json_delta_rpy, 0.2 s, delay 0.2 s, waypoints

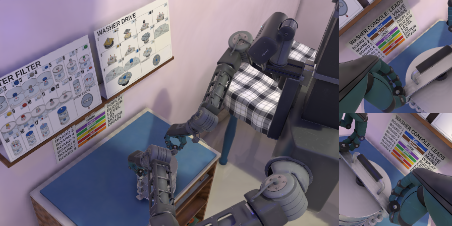R 454 -96 197, 0 0 -100, 100 -7 0, 18, tips 10 29 124, 25 61 125, 6 64 125, -10 41 62. L 530 79 196, 0 0 -100, -90 43 0, 16, tips 21 -31 124, 25 -65 126, 5 -60 124, -10 -40 61. Base. Camera 156 933 1390, 23 -69 -68, -93 -37 7

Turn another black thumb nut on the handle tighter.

{"right": {"position": {"x": 1.6, "y": -2.0, "z": 0.4}, "rotation": {"roll": -0.3, "pitch": 0.0, "yaw": 0.8}, "grip": 0.03, "thumb": {"thumb_x": 9.9, "thumb_y": 29.0, "thumb_z": -11.0}, "index": {"index_x": -3.2, "index_y": -14.3, "index_z": -4.9}, "middle": {"middle_x": -0.7, "middle_y": -14.3, "middle_z": -6.0}, "ring": {"ring_x": 0.0, "ring_y": 0.0, "ring_z": -2.7}}, "left": {"position": {"x": 0.2, "y": -1.1, "z": 1.1}, "rotation": {"roll": 0.0, "pitch": 0.1, "yaw": -0.5}, "grip": 0.02, "thumb": {"thumb_x": -5.5, "thumb_y": -27.1, "thumb_z": -11.1}, "index": {"index_x": -3.4, "index_y": 18.6, "index_z": -6.9}, "middle": {"middle_x": 0.4, "middle_y": 11.0, "middle_z": -5.4}, "ring": {"ring_x": 0.0, "ring_y": -0.5, "ring_z": -2.6}}, "base": {"forward": -0.1, "left": -0.4, "turn_left": 0.0}}
